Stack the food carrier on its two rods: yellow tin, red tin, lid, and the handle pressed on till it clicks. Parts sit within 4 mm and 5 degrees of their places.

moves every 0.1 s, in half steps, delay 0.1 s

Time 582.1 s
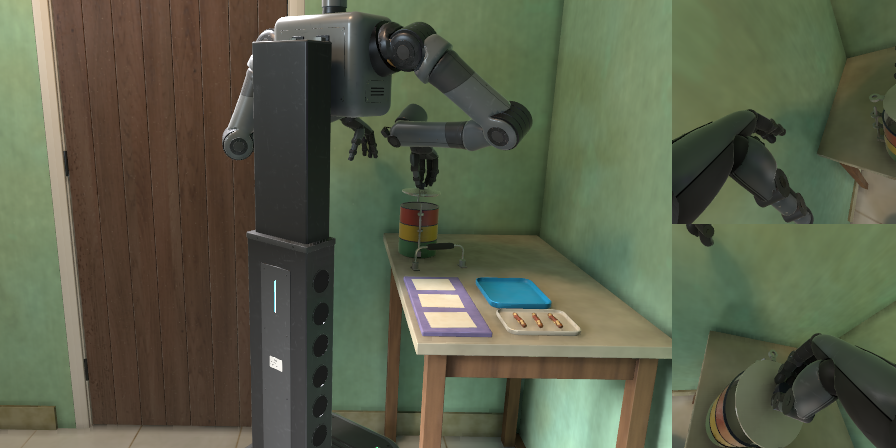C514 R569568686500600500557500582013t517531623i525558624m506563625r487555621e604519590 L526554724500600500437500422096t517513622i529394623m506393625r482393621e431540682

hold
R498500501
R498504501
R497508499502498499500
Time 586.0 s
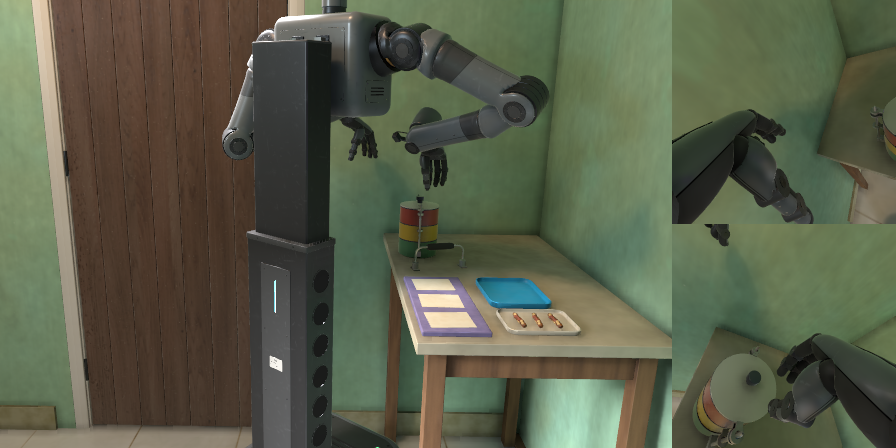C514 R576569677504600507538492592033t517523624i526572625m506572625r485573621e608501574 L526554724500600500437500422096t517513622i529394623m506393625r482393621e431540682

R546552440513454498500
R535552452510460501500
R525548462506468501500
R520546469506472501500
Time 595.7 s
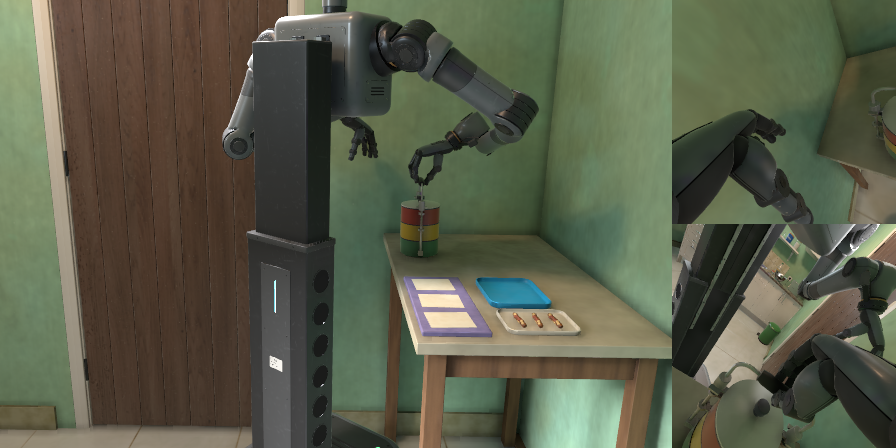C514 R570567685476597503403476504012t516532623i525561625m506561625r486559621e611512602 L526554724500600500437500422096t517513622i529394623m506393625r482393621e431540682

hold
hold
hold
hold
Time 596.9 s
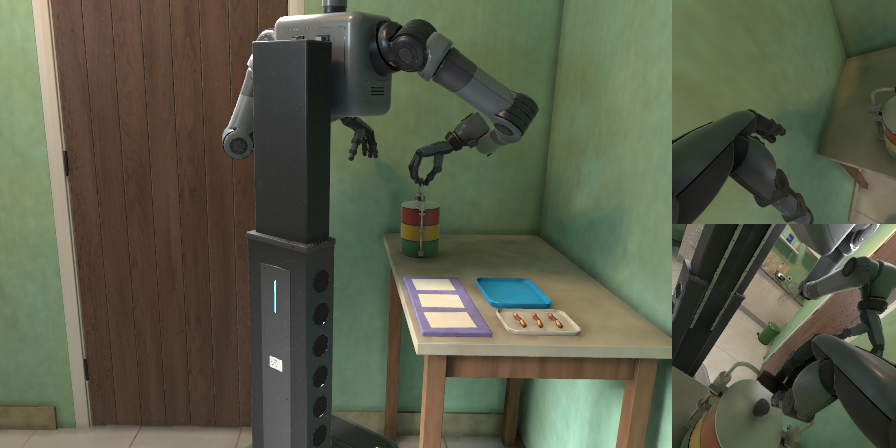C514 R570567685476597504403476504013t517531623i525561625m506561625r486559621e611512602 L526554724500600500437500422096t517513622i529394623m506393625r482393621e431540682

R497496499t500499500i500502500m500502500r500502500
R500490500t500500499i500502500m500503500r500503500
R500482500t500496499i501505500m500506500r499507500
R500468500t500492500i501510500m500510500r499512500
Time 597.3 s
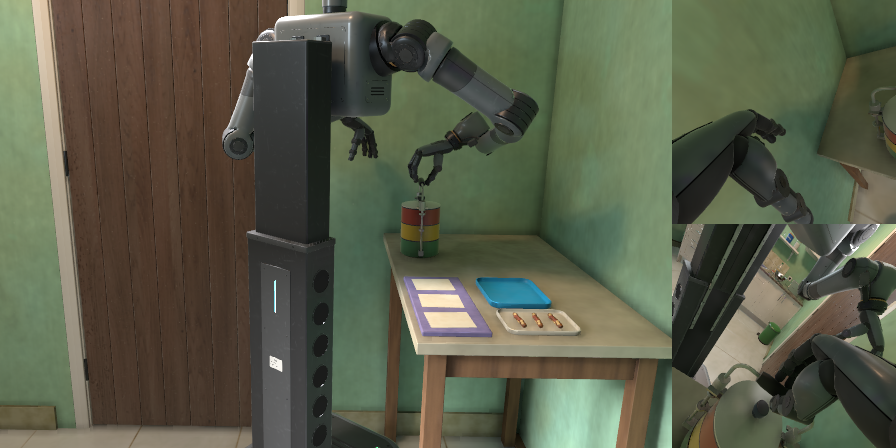C514 R570566685476597503403476504020t517527624i525563625m506563625r486561621e611512602 L526554724500600500437500422096t517513622i529394623m506393625r482393621e431540682

R502456499t500486500i501515500m500514500r499512500
R514448500t500490500i501510500m500510500r499511500
R529446500t500495500
R545450499t501500500
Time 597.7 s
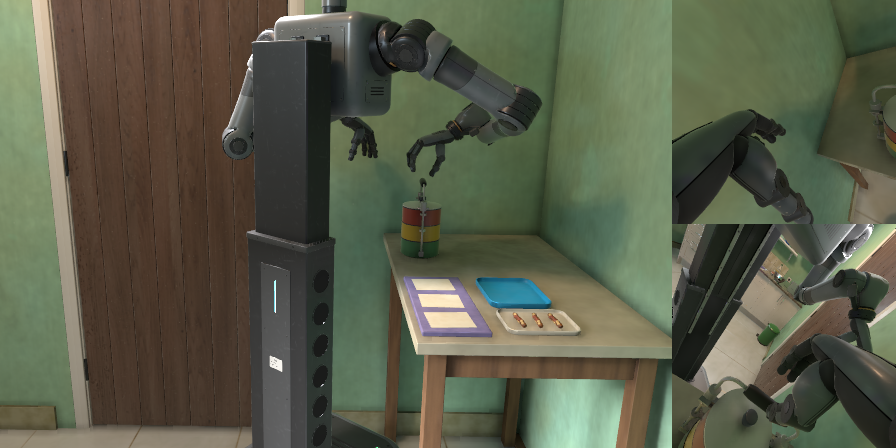C514 R571558684477597504403477504045t516515623i526577625m506577625r485575621e613509602 L526554724500600500437500422096t517513622i529394623m506393625r482393621e431540682

R554454498
R557460498t500501500
R549466498
R535476498
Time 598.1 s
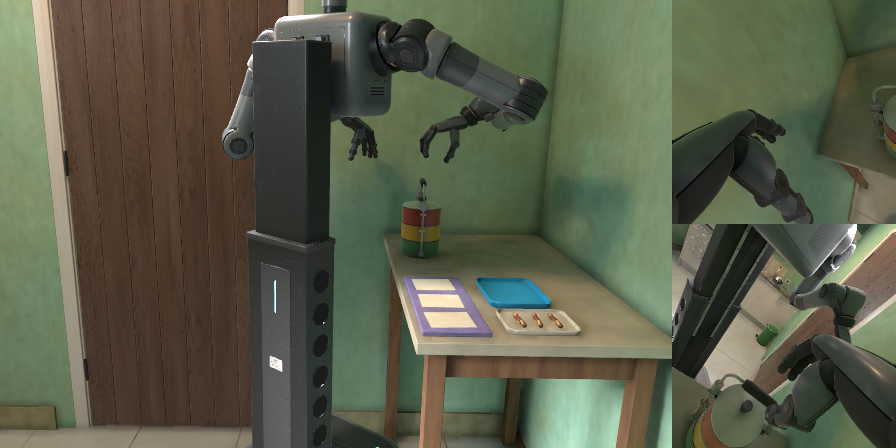C514 R583547684477597503403476504046t517515623i526578625m506578625r485578621e616502601 L526554724500600500437500422096t517513622i529394623m506393625r482393621e431540682

R523486499
R510494501
R503498501
hold
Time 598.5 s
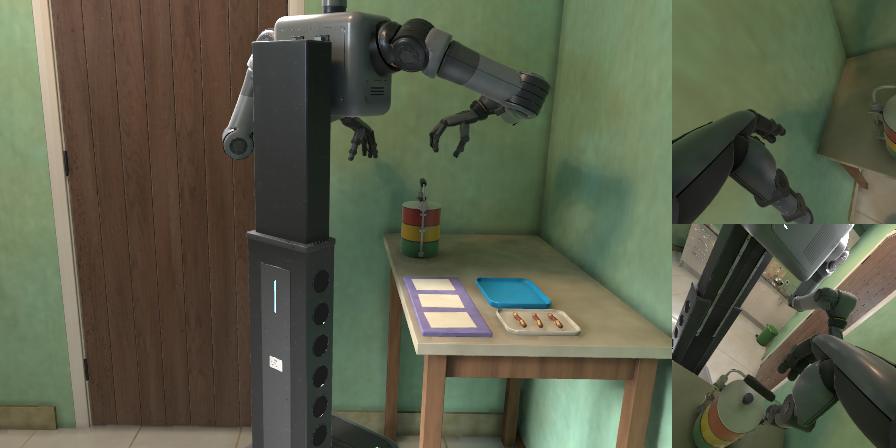C514 R587544684477597503403476504046t517515623i526578625m506578625r485578621e617501601 L526554724500600500437500422096t517513622i529394623m506393625r482393621e431540682

hold
hold
hold
hold
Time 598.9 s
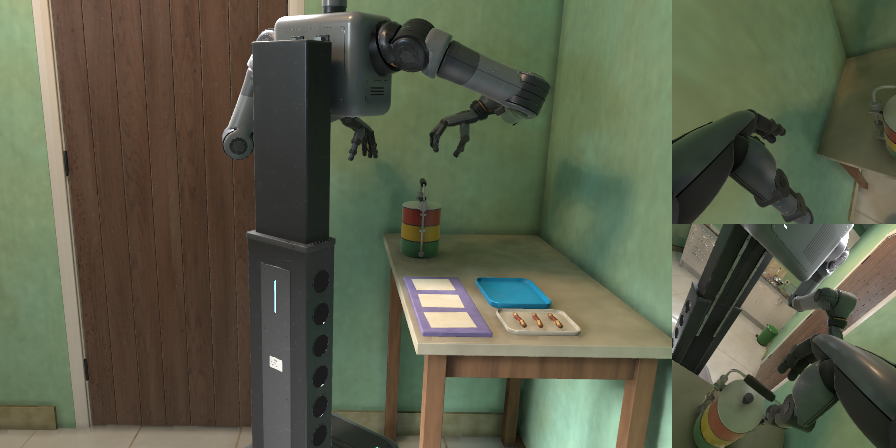C514 R587544684477597503403477504046t517515623i526578625m506578625r485578621e617501601 L526554724500600500437500422096t517513622i529394623m506393625r482393621e431540682

hold
hold
hold
hold
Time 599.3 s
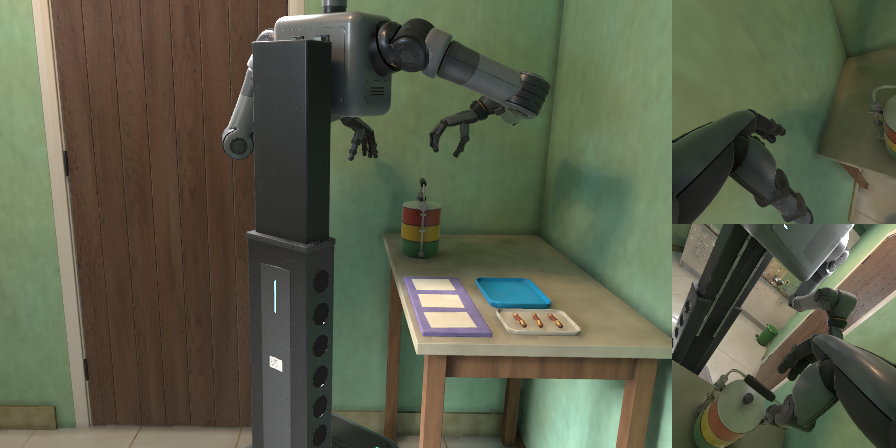C514 R587544684477597503403477504046t517515623i526578625m506578625r485578621e617501601 L526554724500600500437500422096t517513622i529394623m506393625r482393621e431540682

done
